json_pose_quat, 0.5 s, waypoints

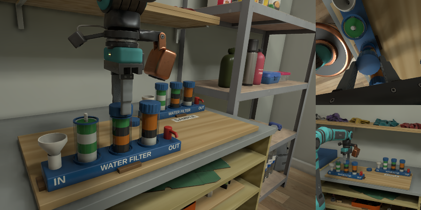R 511 -59 150, 0 0 -100, 96 -27 0, 49. Camera 144 185 267, 70 -67 -25, -68 -73 5
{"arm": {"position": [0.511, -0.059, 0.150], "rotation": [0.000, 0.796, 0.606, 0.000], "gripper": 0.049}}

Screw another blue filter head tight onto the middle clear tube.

{"arm": {"rotation": [0.004, 0.998, 0.060, 0.000], "gripper": 0.041}}
